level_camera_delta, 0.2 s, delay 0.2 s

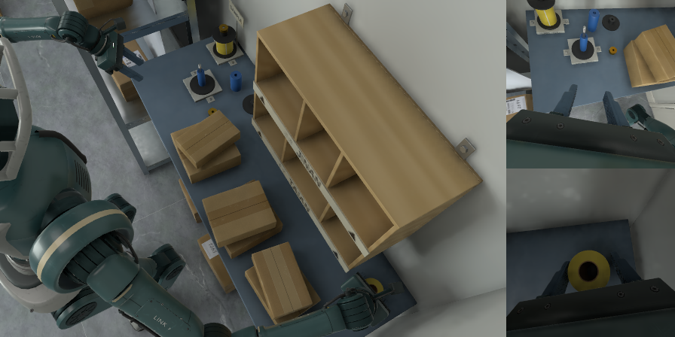R 328 1017 161, 47 82 34, 59 0 -81, 72. L -313 898 761, 57 82 6, 11 0 -99, 49. Base. Camera 1053, 2 90 44, 100 -2 0

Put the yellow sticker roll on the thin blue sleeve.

R501502500500500500460 L500500500 B500500500
